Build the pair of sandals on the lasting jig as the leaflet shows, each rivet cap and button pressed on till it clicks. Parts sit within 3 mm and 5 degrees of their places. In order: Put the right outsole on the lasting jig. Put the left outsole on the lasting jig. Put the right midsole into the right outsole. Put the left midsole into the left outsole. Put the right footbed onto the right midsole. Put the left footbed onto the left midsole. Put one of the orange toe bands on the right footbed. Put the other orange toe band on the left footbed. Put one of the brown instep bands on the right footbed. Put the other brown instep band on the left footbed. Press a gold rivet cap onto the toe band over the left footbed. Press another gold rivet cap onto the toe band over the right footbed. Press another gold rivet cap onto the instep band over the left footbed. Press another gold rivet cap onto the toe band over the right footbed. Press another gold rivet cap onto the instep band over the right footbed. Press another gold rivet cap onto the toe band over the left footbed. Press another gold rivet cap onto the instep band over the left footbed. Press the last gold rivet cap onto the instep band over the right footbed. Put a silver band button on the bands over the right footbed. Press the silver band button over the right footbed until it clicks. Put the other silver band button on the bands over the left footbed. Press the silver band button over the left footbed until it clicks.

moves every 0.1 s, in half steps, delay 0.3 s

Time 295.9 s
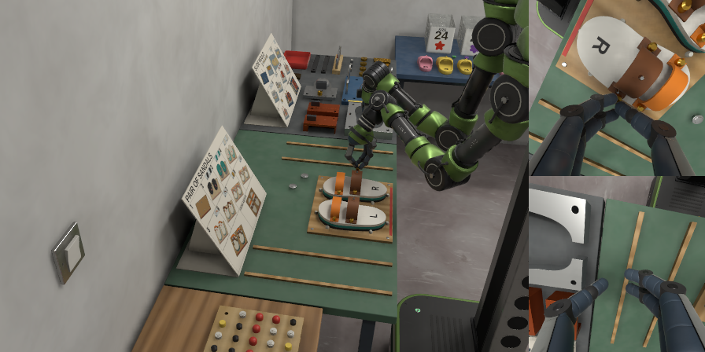C534 R601750724501600500507500400022t500480645i512519647m488519647e664728657 L583756653500600500405500467000t500506644i512492647m488497645e636717582

L500512500
L500512500
L502512498
L502512498
L502514498
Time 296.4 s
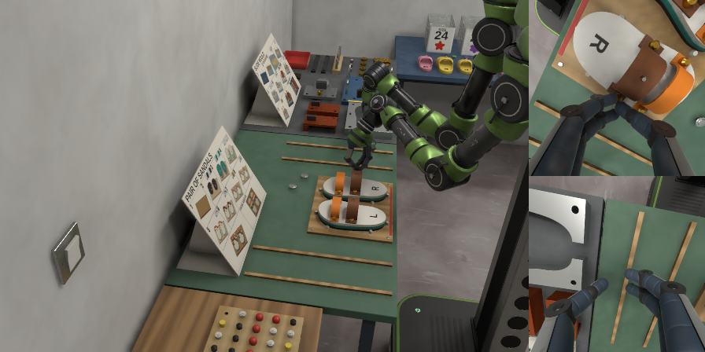C534 R601750724501600500507500400022t500480645i512519647m488519647e664728657 L583759654500600500405500467000t500506644i512492647m488497645e636717582

L502514498
L502514498
L502514498
L502512498
L502512498
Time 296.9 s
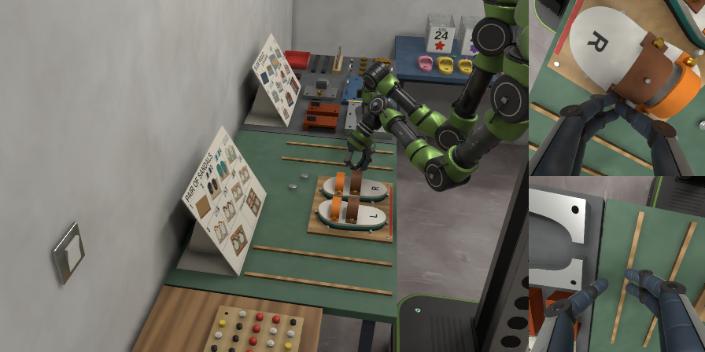C534 R601750724501600500507500400022t500480645i512519647m488519647e664728657 L583761654500600500405500467000t500506644i512492647m488497645e636717582

L502514498
L502514498
L502514498
hold
hold
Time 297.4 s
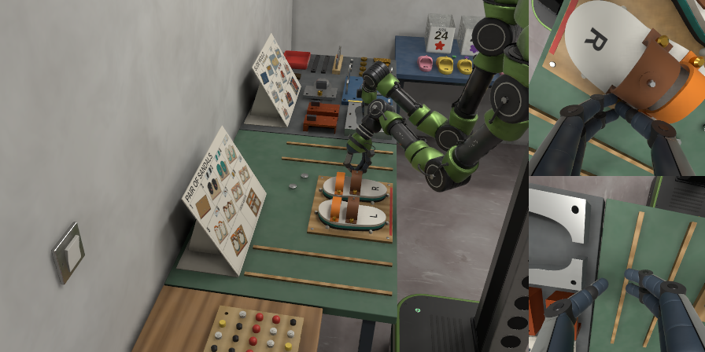C534 R601750724501600500507500400022t500480645i512519647m488519647e664728657 L583764654500600500405500467000t500506644i512492647m488497645e636717582

hold
Rt500497501i500503501m500503501
Rt500484504i500516504m500516503
Rt500468505i500533505m500531504
Rt500456501i500547500m500546500
Rt500460497i500538497m500537498
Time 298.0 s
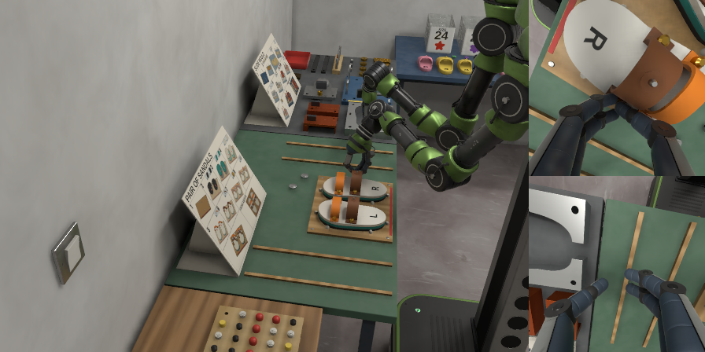C534 R601750724501600500507500400024t500478646i512520647m488520647e664728657 L583764654500600500405499467000t500506644i512492646m488497645e636717582

Rt500473495i500527495m500526496
Rm500513496
Ri500506498m500507498
hold
Rt500508500i500492500m500493500 L504508497t500494497i500508497m500501499
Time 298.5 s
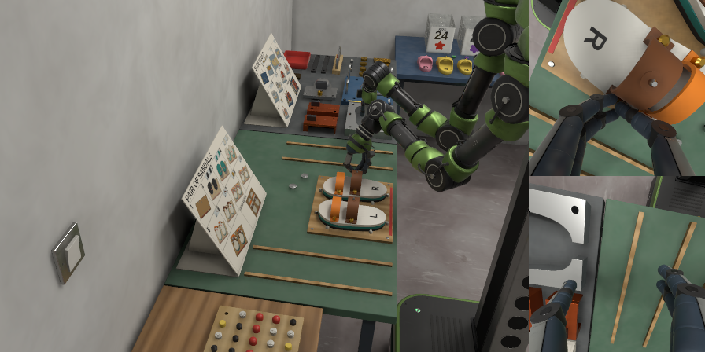C534 R601750724501600500507500400121t500430647i512568649m488567649e664728657 L583764654500600500405500467000t500506644i512492646m488497645e636717582

Rt500512500i500488500m500488500 L504504499t500502499i500500499m500494501
L502502502t500511501i500492500m500487502
Rt500510499i500490499m500490499 L503498504t500514502i500489501m500485502
Rt500510499i500490499m500490499 L503492504t500514502i500487501
Rt500511500i500489500m500489500 L503482504
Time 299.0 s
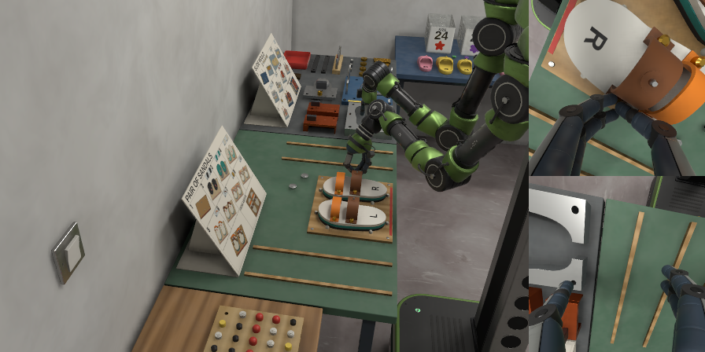C534 R601750724501600500507500400117t500432646i512567647m488566647e664728657 L583764654500600500405500467000t500507644i512492646m488496645e636717582

Rt500511500i500488500m500488500 L502472502t500502500i500497500
Rt500512498i500488497m500488497 L502466500
Rt500511495i500488494m500488494 L502462500
Rt500512489i500487487m500487487 L502458500
Rt500513485i500488486m500488486 L501450494
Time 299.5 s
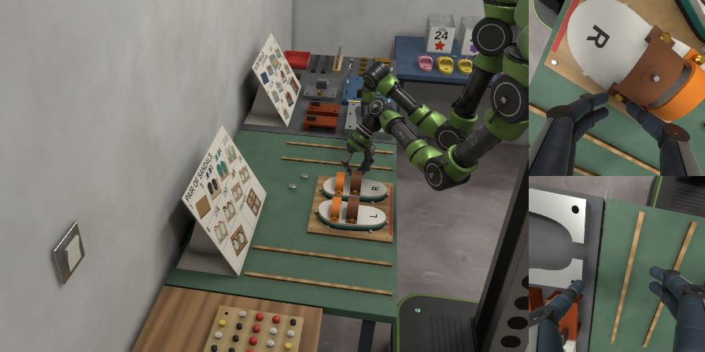C534 R601750724501600500507500400086t500447646i512551647m488551647e664728657 L583763655500600500405500467024t500521646i512480646m488481647e636717583

Rt500512489i500489490m500489490 L500438480
R490502488t500503499i500501500m500501500 L498432454
R470508469t500505498i500497498m500497498 L493434416
R444516445500500502500t500502498i500497499m500497499 L487446382
R419524423t500501496i500498497m500498497 L483464357
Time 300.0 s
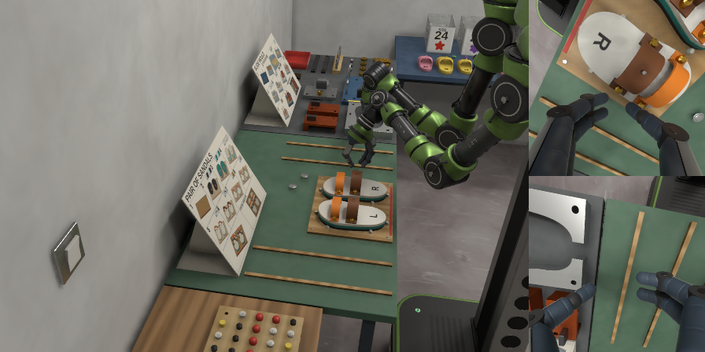C534 R601750724501600500507500400046t500467632i512531632m488531632e664728657 L583754654499600500405500467023t500520646i512480646m488481647e636716583

R402530408t500502498i500498499m500498499 L480480343
R390534398 L479492337
R385536392t500502500 L479498335
R385536390i500499500m500499500 L479502335
R385536390 L479504335
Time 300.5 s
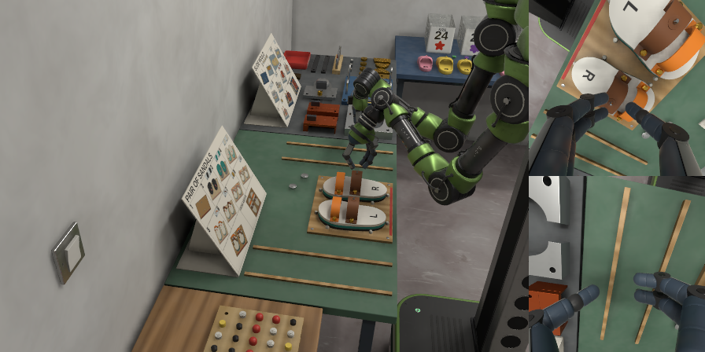C534 R587754712500600500507500400040t500471629i512528631m488528630e659727656 L579744630500600501405500467023t500520646i512480646m488481647e639724566

R385536390 L478508333
R385536390 L479510335
R385538390 L479510335
R392538397 L479512335
R404538405 L479512337
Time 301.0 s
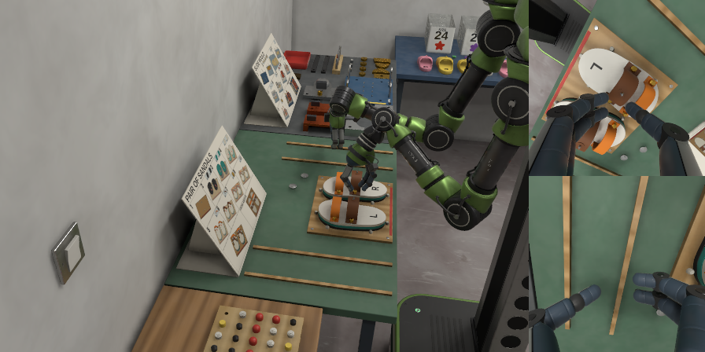C534 R565761693500600500507500400038t500472629i512527631m488527630e648725655 L574745600500600501405500468023t500520646i512480646m488481647e645728551

R421534421 L479514337
R440528439 L480514339498500500500
R460520458 L481512347
R480512477 L483510361
L487508382
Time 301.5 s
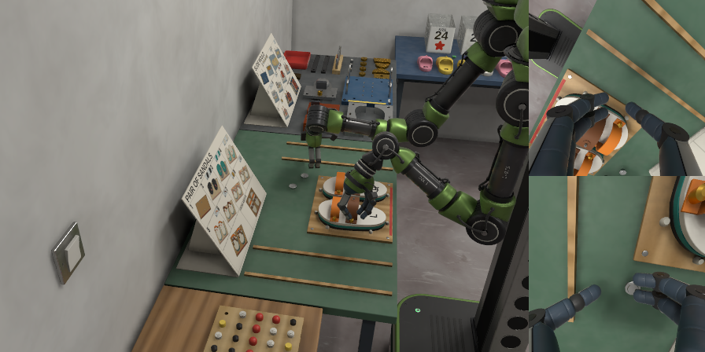C534 R544769674500600501507501400038t500472629i512527631m488527630e631718651 L569747568500600501405500468023t500520646i512480646m488481647e656729539

L490506408
L493506436
L496502464
hold
hold
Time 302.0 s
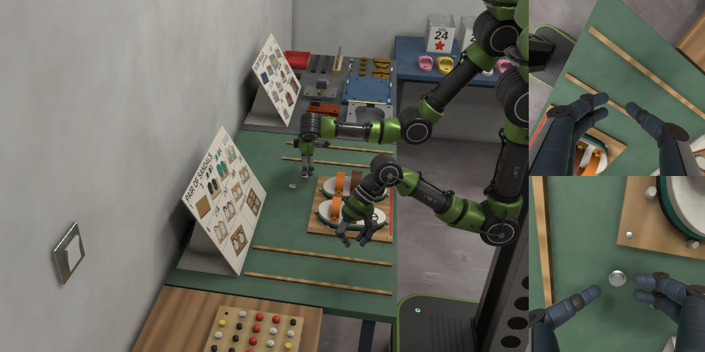C534 R539772668500600500507500400038t500472629i512527631m488527630e627715649 L565749541500600500405501468023t500520646i512480646m488481647e660729539

hold
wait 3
L502500500
hold
hold
hold
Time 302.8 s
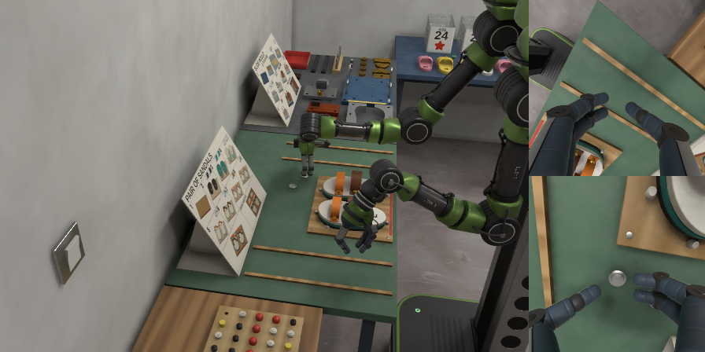C534 R539772668500600500507500400038t500472629i512527631m488527630e627715649 L564750537500600500405500468023t500520646i512480646m488481647e660729539

hold
R500498502 L502500502
hold
hold
R502500502 L502498502
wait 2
R500516500
R500534500
R498542500
R500540500
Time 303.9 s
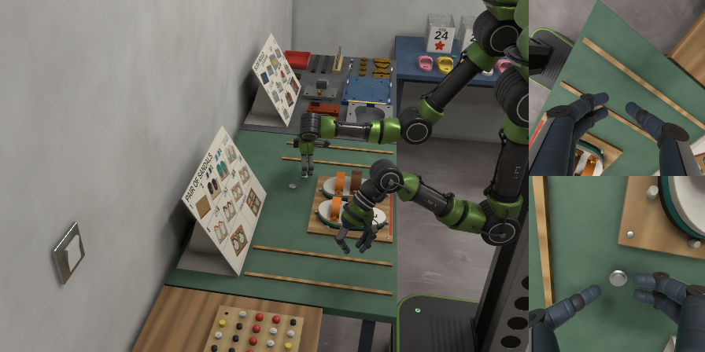C534 R539773669500600500507500400038t500472629i512527631m488527630e626715649 L564750537500600500405500468023t500520646i512480646m488481647e660729539

R502526502
hold
hold
R502500500
hold
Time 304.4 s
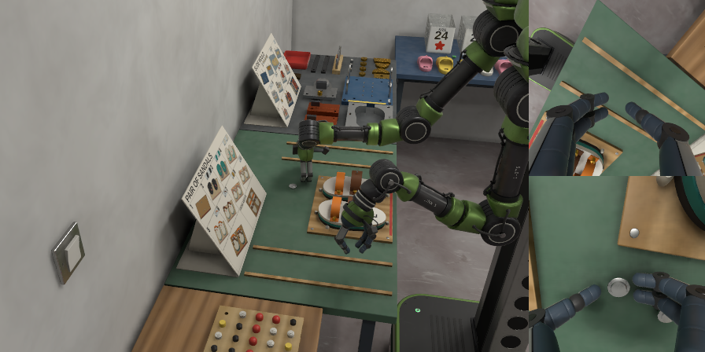C534 R538780669500600500507500400038t500472629i512527631m488527630e625714649 L564750537500600500405500468023t500520646i512480646m488481647e660729539

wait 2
Rt500505500i500495500m500495500
hold
Ri500495500m500495500
Rt500505500i500495500m500495500
Rt500505500i500495500m500495500
Ri500495500m500495500
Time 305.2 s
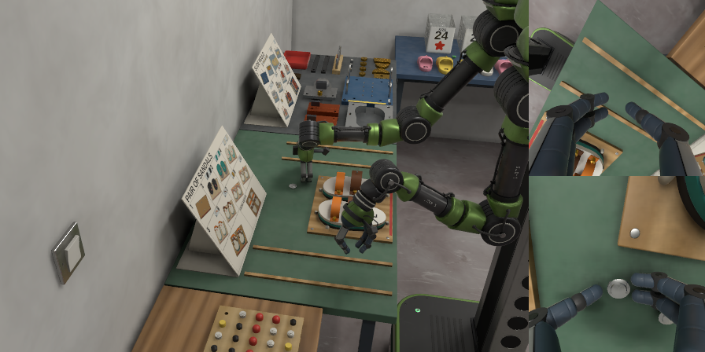C534 R538780669500600500507500400032t500475629i512524631m488524630e626714649 L564750537500600500405500468023t500520646i512480646m488481647e660729539

Rt500505500i500495500m500495500
Rt500501500i500499500m500499500
R502500500t500501499i500499499
R502502500m500500499
R502504500
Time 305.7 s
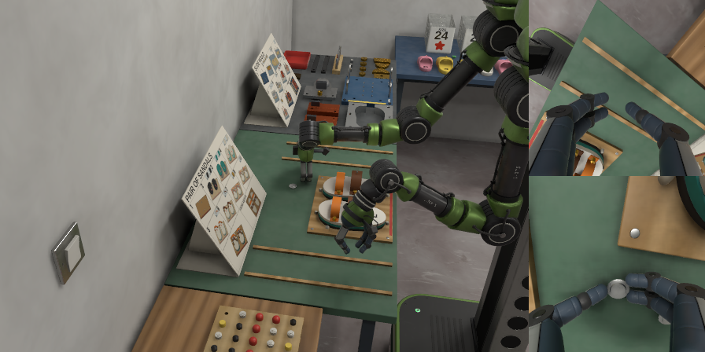C534 R538780669500600500507500400021t500480630i512519631m488518631e626714649 L564750537500600500405500468023t500520646i512480646m488481647e660729539

hold
R502504502
R502502502
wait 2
R502488500
R504476499
R509458496500496500500
R519442491500490500500
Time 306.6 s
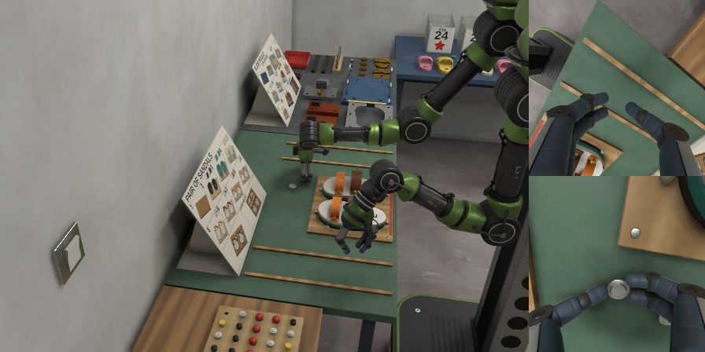C534 R538780669500600500507500400021t500481629i512519630m488519630e625714649 L564750537500600500405500468023t500520646i512480646m488481647e660729539

R539428477500480500500
R556416464500470500500
R578412450500458498500
R595408438500450498500
R606410432500444498500
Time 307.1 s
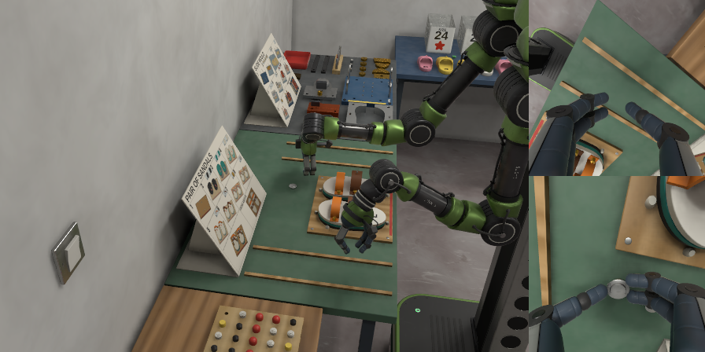C534 R541771667500600500513500401021t500480629i512519630m488519630e629717648 L564750537500600500405500468023t500520646i512480646m488481647e660729539

R613412427500440498500
R617418426500438498500
R617426426500438498500
R610444432500444498500
R597466438498450498500
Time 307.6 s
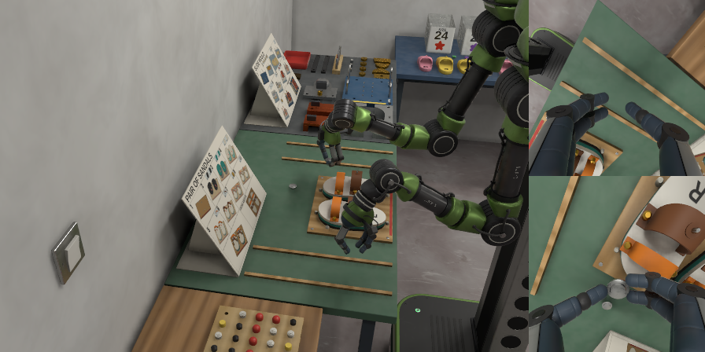C534 R560753654500600500547500412021t500480629i512519630m488519630e648725646 L564750537500600500405500468023t500520646i512480646m488481647e660729539

R569496455498464498500
R542520472498478498500
R520524488
R509516496500496500500
R504506499500498500500
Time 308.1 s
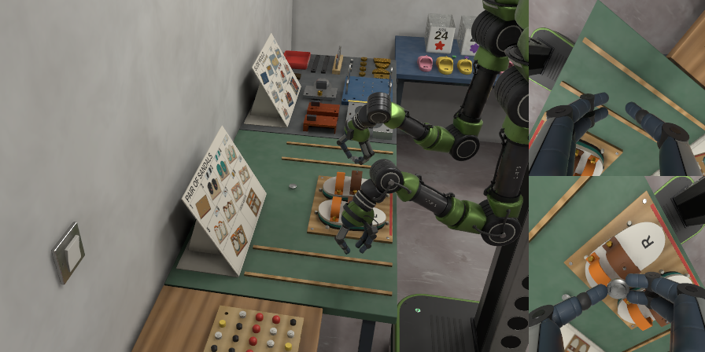C534 R578745641500600500574500432021t500480629i512519630m488519630e665729645 L564750537500600500405500468023t500520646i512480646m488481647e660729539

hold
hold
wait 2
R502502500
R504506501
R506510501
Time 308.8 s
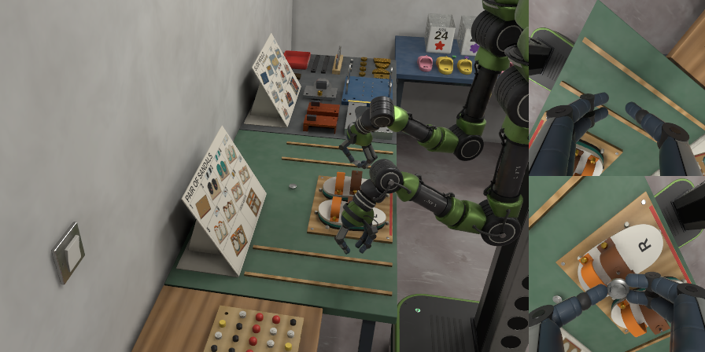C534 R580748640501600500576499435021t500480629i512519630m488519630e669729646 L564750537500600500405500468023t500520646i512480646m488481647e660729539

R507512503
R507512503
R507512503
R504512501
R504514501
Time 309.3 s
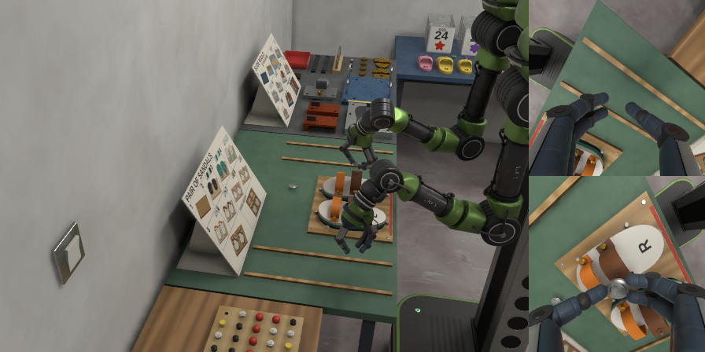C534 R580750641501600500576499435021t500480629i512519630m488519630e670729646 L564750537500600500405500468023t500520646i512480646m488481647e660729539

R504514499
R502514500
R502514500
R502514500
R502514502
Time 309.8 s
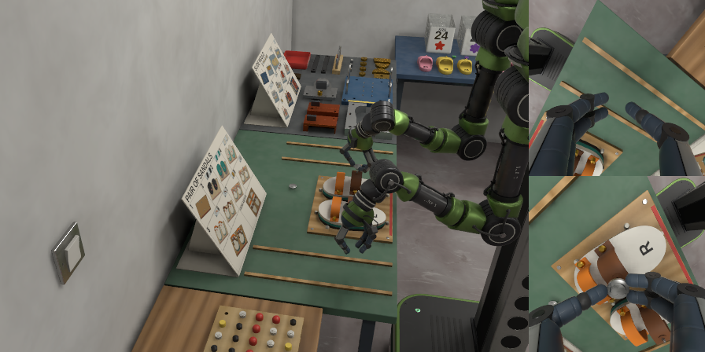C534 R581752641501600500576499435021t500480629i512519630m488519630e672729647 L564750537500600500405500468023t500520646i512480646m488481647e660729539

R502512502
R502510502
R502506500
hold
hold
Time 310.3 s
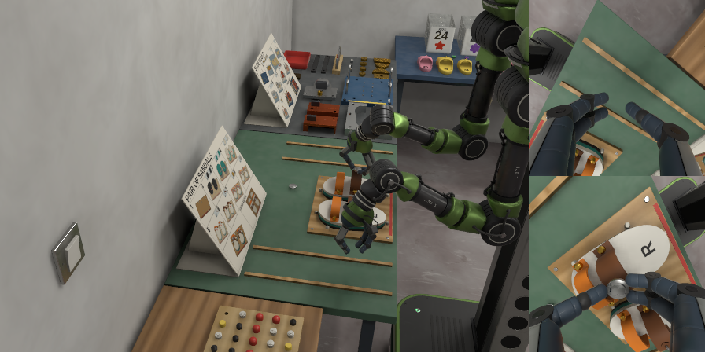C534 R581755641501600500576499435021t500480629i512519630m488519630e673729647 L564750537500600500405500468023t500520646i512480646m488481647e660729539

hold
Rt500501500i500499500
Rt500501500i500499500
Rt500498500i500502500m500502500
Rt500497500i500503500m500503500
Rt500495500i500505500m500505500
Rt500494500i500507500m500507500
Rt500495500
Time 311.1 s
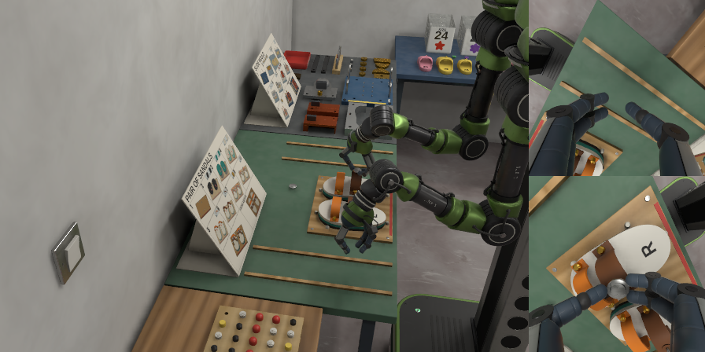C534 R581756641501600500576499435023t500479629i512520631m488519630e673729647 L564750537500600500405500468023t500520646i512480646m488481647e660729539

hold
hold
Rt500499500
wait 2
R502494500
R502490500
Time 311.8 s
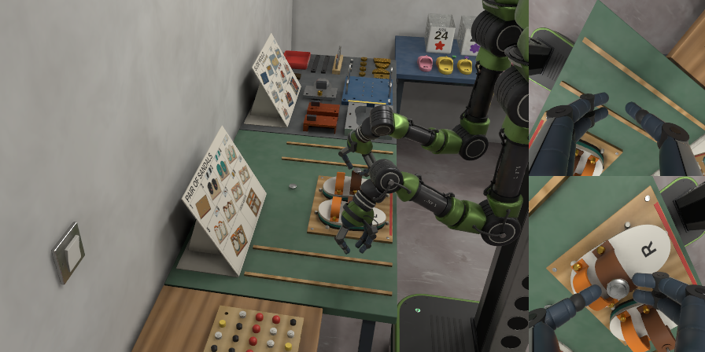C534 R581756641501600500576499435037t500472629i512527631m488527630e673729647 L564750537500600500405500468023t500520646i512480646m488481647e660729539

R502482500
R500478502
R492476503
R485476505
R469484510
R459492511
